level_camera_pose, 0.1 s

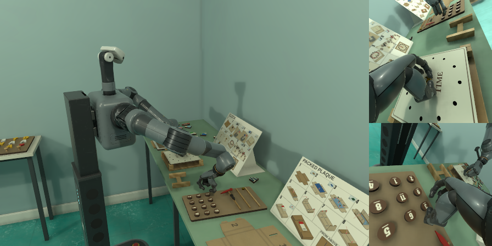R 105 794 1257, 2 100 1, -70 1 71, 14, tips 17 25 107, 26 67 109, 6 44 75, -13 41 66. L -39 792 1672, -5 100 -5, -77 -1 64, 0, tips 19 -34 106, 25 -56 107, 6 -46 64, -14 -42 56. Base. Camera 830, -1 32 95, 100 2 0
R526699564502600501430501571014t500500500i500500500m500500500r500500500 L490698668495600495423499564000t500500500i500500500m500500500r500500500 B500500500

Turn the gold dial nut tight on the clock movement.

R526699564502600501429501571014t500499500i501499500 L492698669497600496423500564005t498507502i501490501m500502506r500502508
